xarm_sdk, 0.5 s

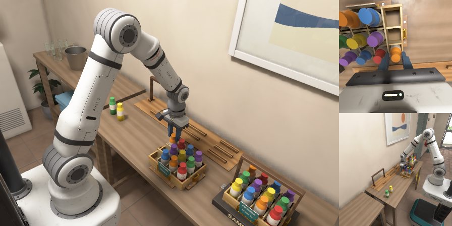R 509 1 97, 0 0 -100, -1 100 0, 33. Base. Camera -86 -542 793, 58 57 -58, 73 -69 6
arm.set_servo_cartesian([509.2, 1.1, 96.8, 179.9, 0.1, -179.2])
arm.set_gripper_position(258)
base.move(0.0, 0.0, 0.0)

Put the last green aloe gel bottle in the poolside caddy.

arm.set_servo_cartesian([507.7, 20.2, 128.5, 179.9, 0.2, -179.2])
arm.set_gripper_position(358)
